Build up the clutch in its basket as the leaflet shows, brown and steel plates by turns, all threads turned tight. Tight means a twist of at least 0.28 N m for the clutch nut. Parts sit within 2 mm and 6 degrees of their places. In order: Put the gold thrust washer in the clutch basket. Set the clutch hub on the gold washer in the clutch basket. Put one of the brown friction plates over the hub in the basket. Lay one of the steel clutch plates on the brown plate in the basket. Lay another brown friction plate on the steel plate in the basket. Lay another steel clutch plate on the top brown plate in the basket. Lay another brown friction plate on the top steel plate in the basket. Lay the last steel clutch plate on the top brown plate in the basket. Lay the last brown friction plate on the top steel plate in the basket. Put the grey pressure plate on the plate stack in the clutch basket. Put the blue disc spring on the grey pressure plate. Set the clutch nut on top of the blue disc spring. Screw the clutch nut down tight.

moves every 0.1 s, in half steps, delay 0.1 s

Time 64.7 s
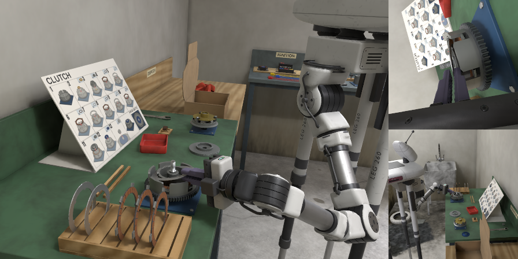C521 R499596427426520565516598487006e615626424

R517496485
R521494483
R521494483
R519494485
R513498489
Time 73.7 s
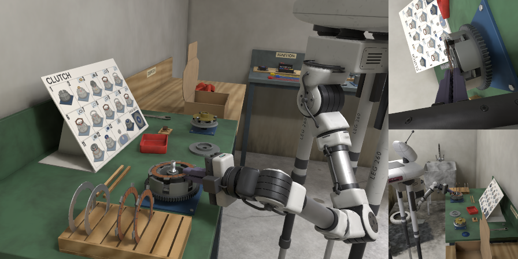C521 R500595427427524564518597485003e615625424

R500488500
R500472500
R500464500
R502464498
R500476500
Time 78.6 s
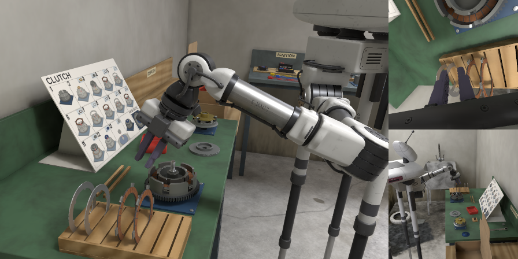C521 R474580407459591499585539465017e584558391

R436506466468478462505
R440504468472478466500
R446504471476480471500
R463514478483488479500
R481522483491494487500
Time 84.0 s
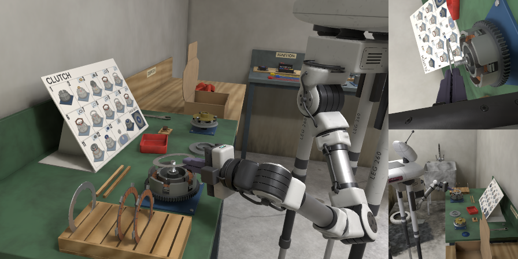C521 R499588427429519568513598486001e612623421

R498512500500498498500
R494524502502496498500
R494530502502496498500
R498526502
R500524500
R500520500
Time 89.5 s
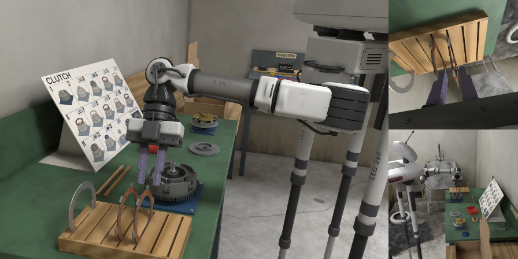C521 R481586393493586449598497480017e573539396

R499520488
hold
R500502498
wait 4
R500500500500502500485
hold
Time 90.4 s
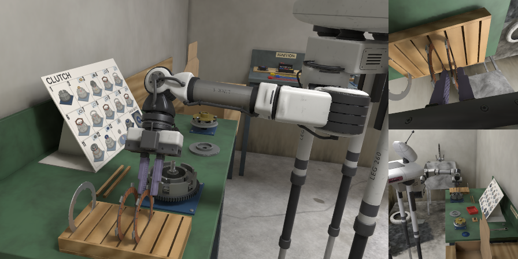C521 R481590391493585448598496480015e573541395

hold
hold
hold
hold
R500488500
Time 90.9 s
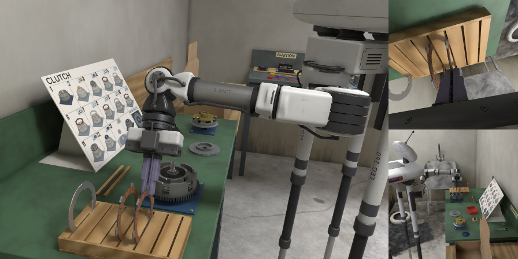C521 R481590391492585448598496479002e573541395

R498470500
R500446500502500502500
R504428502506504506500
R514426501513510515500
R528440500523518523500
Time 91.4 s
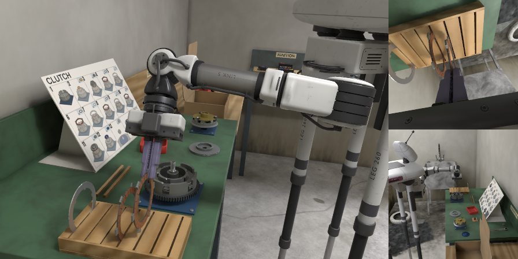C521 R481578392489586451597499477002e574537396

R538458502528522530500e600538474
R542466508532524532500
R539472520532524532500
R538478532532526532500
R537486546532526532500
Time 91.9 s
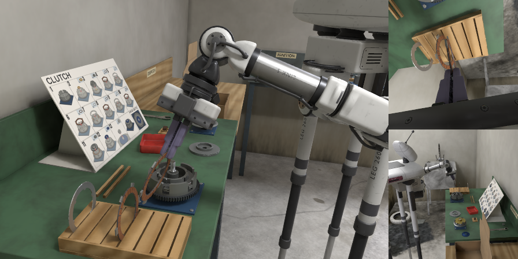C521 R490568394460589479588531463002e597545391

R539492554534524534500
R537498558534524532500
R533504558534526532500
R527512556534526532500
R519520553534524532500
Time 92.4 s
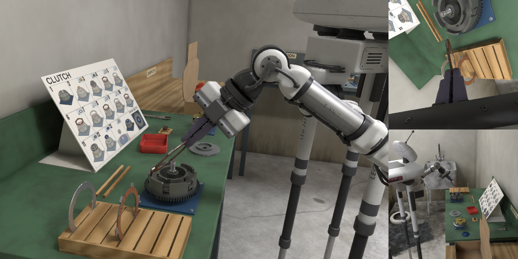C521 R499567408435575515565565460002e614568392

R509528551532524532500
R499538548532526534500
R495544546532526534500
R493548544534524532500
R496546538530522530500
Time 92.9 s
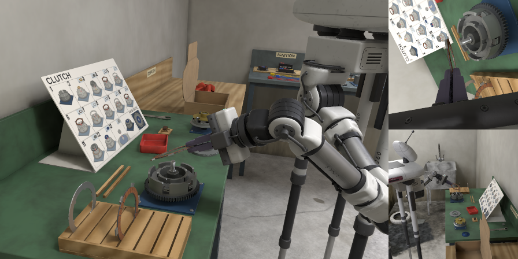C521 R501575421425545548535589472002e618600403

R496544534527522526500
R496540526519516519500
R497542514511508511500
R500532504
R502518500
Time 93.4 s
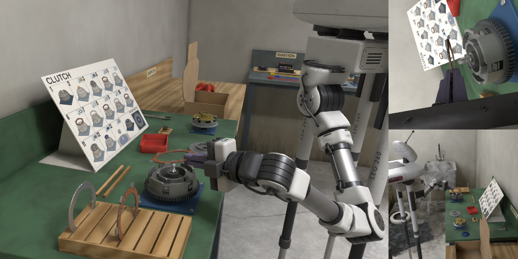C521 R500586427427521564516598486002e614621419

hold
R500500500
hold
R498502500
R498512500
R496524500500500498500
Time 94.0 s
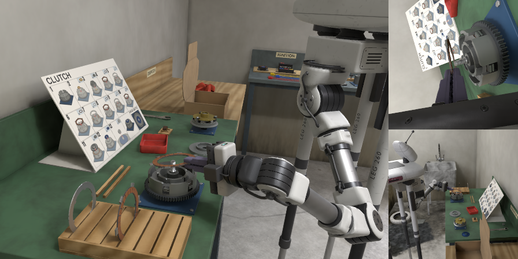C521 R500588427427522564516598485002e615622420

R496528500
R498526500
R500524500
R500520500
R500514500
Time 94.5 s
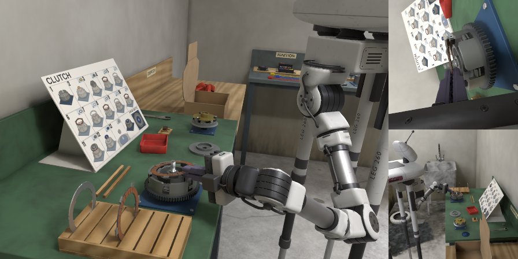C521 R499594427427522564517598486002e615625423

hold
hold
hold
R500500500500500500510
R500500500500500500507
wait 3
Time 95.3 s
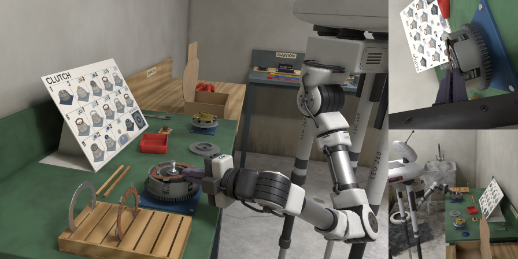C521 R499595427427523564517597485005e615626424

hold
R504498496
R511496491
R517494485
R519494483
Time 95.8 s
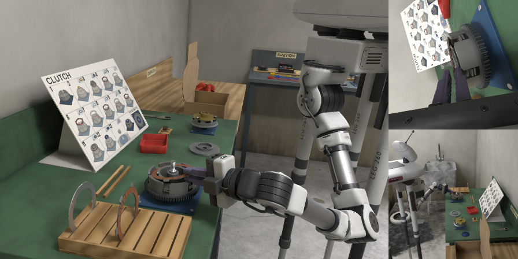C521 R500595427427522564517597485009e615625424

R519494483
R519494485
R515496489
R506498494
hold
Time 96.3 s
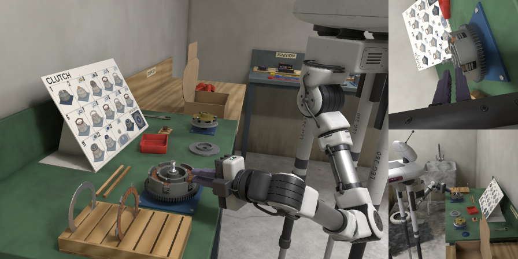C521 R505594423427522564517597485009e617625424

R500500500
hold
R498498500
R492492498496498496500
R484482495491494487505
R475468491483488479500
R465456486478482471500
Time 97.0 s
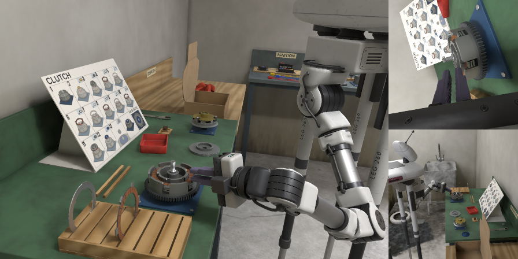C521 R503592422427527562521596483009e617622421

R453450481474480464500
R447452479472478462500
R441460477470476462500
R435472476468476462503
R427488474468476462500
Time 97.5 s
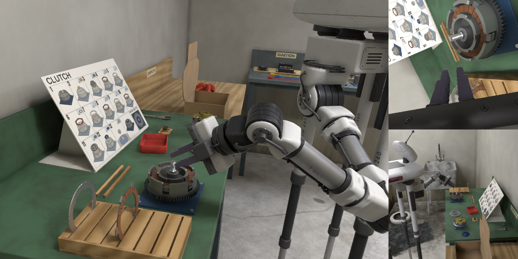C521 R492581417431560540552580469014e611593399

R424500470470476462500
R422506467470476462500
R422506467470478460500
R424506470470478460500
R424506468468476460504
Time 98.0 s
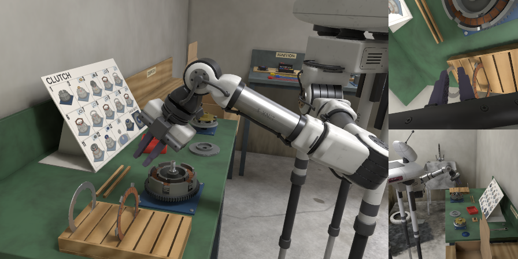C521 R473580410451587507580548464017e586562391

R424508468468476462500
R426506470470476462505
R432506472472478464500
R439506474474482466500
R459514478481488477500
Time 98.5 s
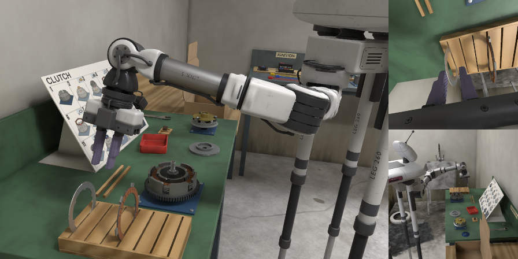C521 R454580402483596476596510475022e553542404

R477524483491494487500
R495522486496498494500
hold
hold
R500502500
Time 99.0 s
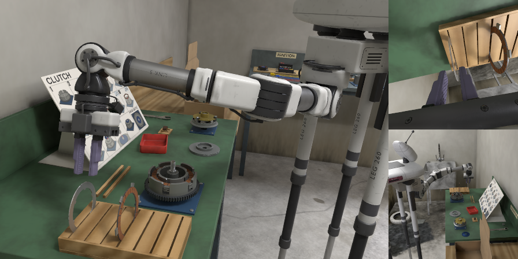C521 R448583398496594466598497480022e541540412

hold
R500510498500500500496
R500522492
R501530488500500498493
R499532486
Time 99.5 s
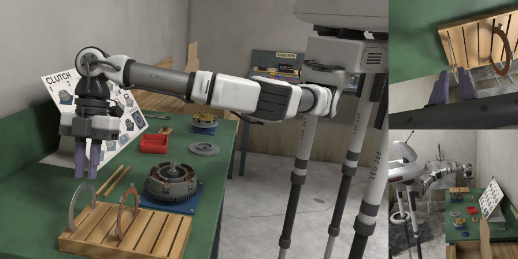C521 R448586398496594466598497480015e541541412

R499526490
hold
hold
hold
hold
R500500500498500500485
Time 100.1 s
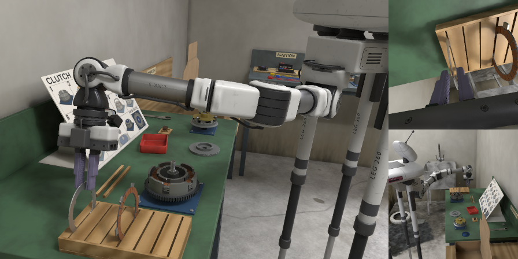C521 R448590396497594466598496480015e541544412

hold
hold
hold
hold
hold
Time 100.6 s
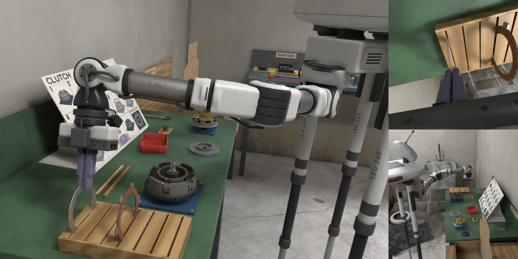C521 R448590396497594465598496480001e541544412

R500496500
R498478502
R500456502502500500500
R508440508506504506500e519480491
R519440515511508515500e540484470
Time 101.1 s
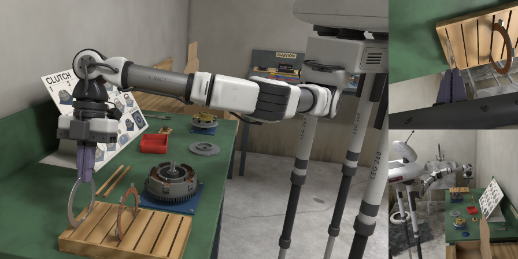C521 R448585396497594466598496479001e541541413

R539460524519514525500e586506439
R554482533526520534500
R564496538532522540500
R566498540532522540500
R568498542532524540500
